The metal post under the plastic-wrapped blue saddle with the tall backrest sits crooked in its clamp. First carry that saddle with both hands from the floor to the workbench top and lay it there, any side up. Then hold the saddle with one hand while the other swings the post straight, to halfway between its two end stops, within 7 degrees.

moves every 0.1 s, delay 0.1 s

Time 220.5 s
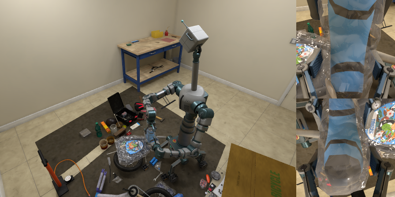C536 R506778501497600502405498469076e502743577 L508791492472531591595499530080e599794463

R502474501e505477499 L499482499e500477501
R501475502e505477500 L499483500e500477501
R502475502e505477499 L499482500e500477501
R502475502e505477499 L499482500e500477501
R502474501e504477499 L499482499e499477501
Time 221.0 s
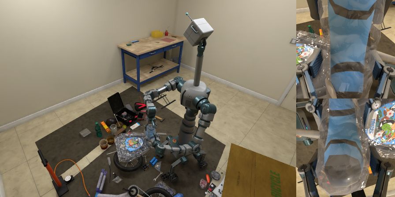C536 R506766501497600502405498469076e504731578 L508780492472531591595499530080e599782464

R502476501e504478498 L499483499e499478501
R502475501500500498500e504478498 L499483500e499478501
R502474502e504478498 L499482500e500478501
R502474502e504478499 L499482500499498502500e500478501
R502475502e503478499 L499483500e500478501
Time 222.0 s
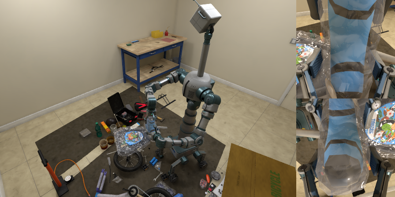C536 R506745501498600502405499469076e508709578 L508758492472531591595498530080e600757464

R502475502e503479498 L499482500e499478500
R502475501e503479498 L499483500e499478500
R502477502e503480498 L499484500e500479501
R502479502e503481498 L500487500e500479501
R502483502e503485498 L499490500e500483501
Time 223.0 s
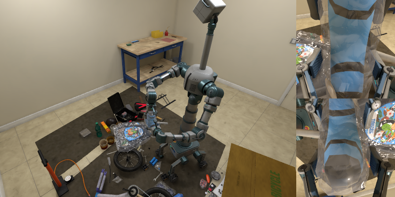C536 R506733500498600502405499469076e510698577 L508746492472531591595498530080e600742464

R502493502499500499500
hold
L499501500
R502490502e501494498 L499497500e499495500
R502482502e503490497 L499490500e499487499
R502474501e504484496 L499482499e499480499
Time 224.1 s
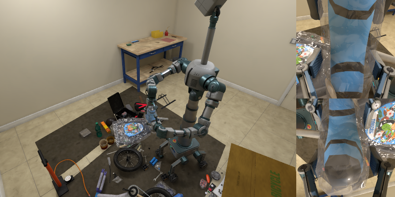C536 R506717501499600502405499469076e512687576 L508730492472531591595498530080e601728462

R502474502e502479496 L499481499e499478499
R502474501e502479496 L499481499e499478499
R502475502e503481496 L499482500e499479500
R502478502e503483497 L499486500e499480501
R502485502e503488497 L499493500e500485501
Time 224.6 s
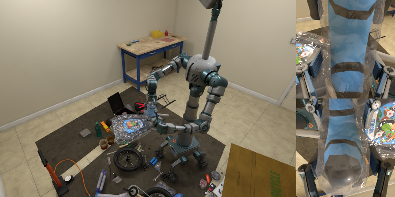C536 R506706500498600502405499469076e513678575 L508720492472531591595498530080e601716462

hold
hold
hold
hold
hold
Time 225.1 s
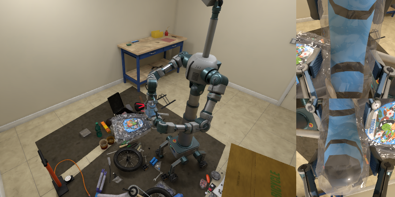C536 R506706500498600502405499469076e514677575 L508719492472531591595498530080e601715462

L500501500 B499499500
B497497500
B494494499
B491491499
B487488499
B484485498
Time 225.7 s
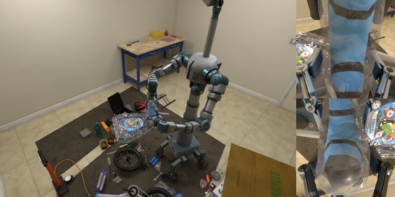C536 R507706504499600502405499469076e516677581 L510719496472531591595498530080e603715467

B481482497
B477479497
L499501501 B474477498
B472475497
B469472496
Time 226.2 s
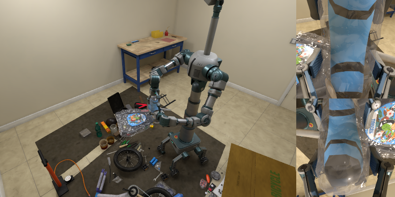C536 R513706521499600502405499470076e523677598 L516719512473531591596498529080e609715483

B467469496
B464467496
B462465496
B459462496
B457460495
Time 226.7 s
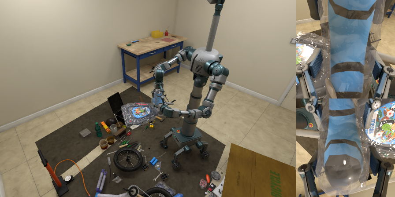C536 R524706546499600502404499472076e535677625 L526719537475531592596498527080e619715508

B455459495
B453457495
B451455494
B450454494
B448453494
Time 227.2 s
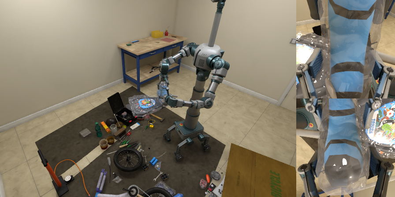C536 R538706580499600502403499474076e551677658 L540719571477531592597498525080e633715540

B447452494
R503494502 B447451494
B446450494
B445450494
B445450494
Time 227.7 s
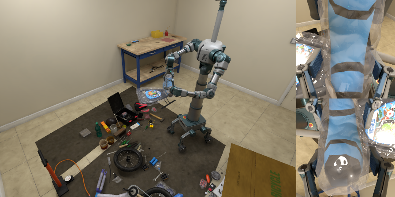C536 R553706614499600502403499476076e567677688 L555719605479531593597498523080e646715569

B446450494
B445449494
B445450494
B446451494
B446451493
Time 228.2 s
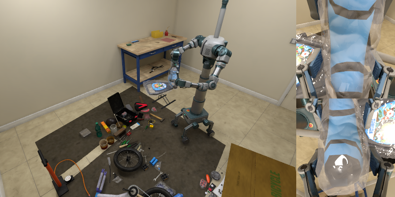C536 R574706656499600502402499478076e591677733 L575719648481531593598498521080e667714612

B447451493
B449453494
B450453495
B451454495
B452456495
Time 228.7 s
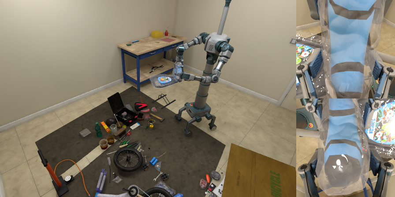C536 R592706692499600502402499481076e611677769 L594719684483531594598498518080e683714646

B454459494
B456460495
B459462495
B461464495
B463466496
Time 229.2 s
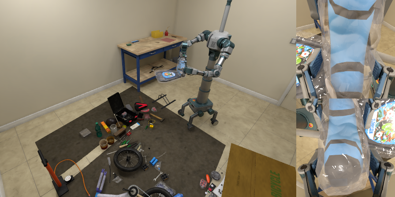C536 R608706724499600502402499483076e628677798 L609720715485531594599498516080e698714674

B465468497
B468471497
B471473496
B474476497
B476478497
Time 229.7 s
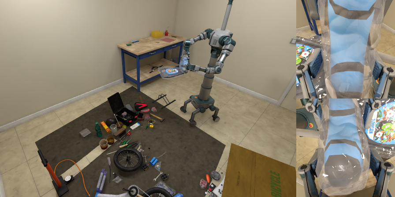C536 R620706744499600502401499484076e639677815 L621719735486531594599498515080e708714690

B480481498
B483484498
B486488499
B489490499
B493493499
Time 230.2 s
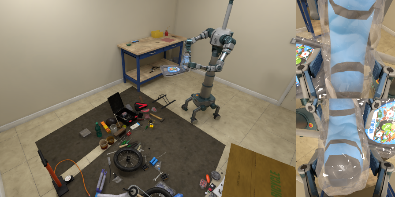C536 R627706756499600502401499485076e647677828 L628720748487531594599498514080e715714703

B496496499
B498497498
B500494493
B500487485
B500478476
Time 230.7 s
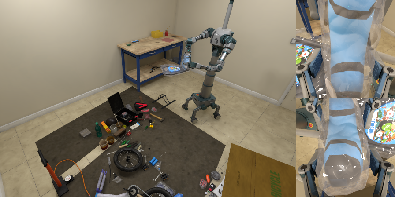C536 R628706761499600503401499486076e649677836 L629720752489531595599498513080e714714708

B499469467
B499462459
B498455451
B498450444
B497445438
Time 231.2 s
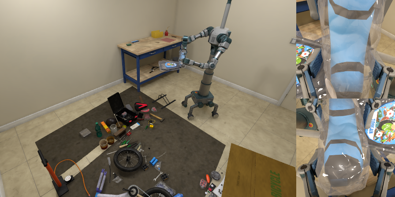C536 R620706793499600503400499499076e650678865 L620720784501531595600498500080e700715729

B496441433
B496438429
B496435425
B495432422
B494429421
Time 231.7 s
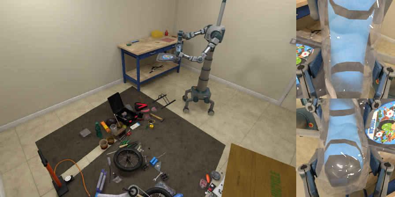C536 R619706867500600502404499528076e671677931 L616720858528531591596498471080e675715787

B495429421
B495431422
B495433424
B496435427
B497439431
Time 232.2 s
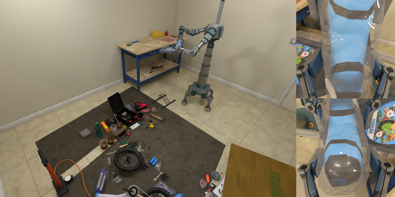C536 R637706933501600502415500553076e700677975 L633720925552531580584497446080e670715834

B497444436
B497448441
B497454448
B498461456
B499468464
